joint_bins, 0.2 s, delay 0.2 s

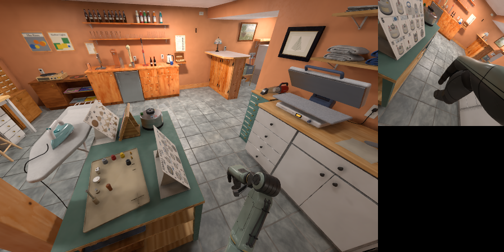R joints -20 14 124 29 -106 -32, 481 269 168, 3 5 -100, 37 93 6, 9, tips 20 36 149, 21 76 151, 8 53 90, -13 48 79. Torso joints 634. Base. Head 57 36. Camera 78 74 830, 44 68 -59, 84 -54 0

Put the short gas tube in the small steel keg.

112 114 144 126 128 131 21 128 128 128 128 128 128 128 128 128 128 128 128 128 128 128 128 128 128
